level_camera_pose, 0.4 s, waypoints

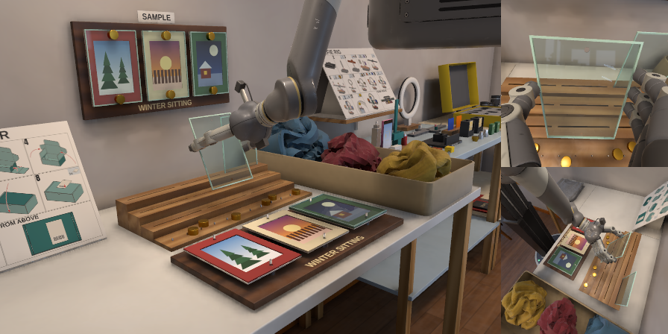R -80 206 1076, -62 44 65, 72 0 69, 136, tips 0 -81 176, 30 79 178, 0 78 178, -30 78 178. Camera 401, -1 25 97, 100 3 0
R480552519438544565572500569136t500500500i500500500m500500500r500500500

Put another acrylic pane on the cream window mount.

R496564499459580544573499569121t500508502i500495501m500495501r500495501
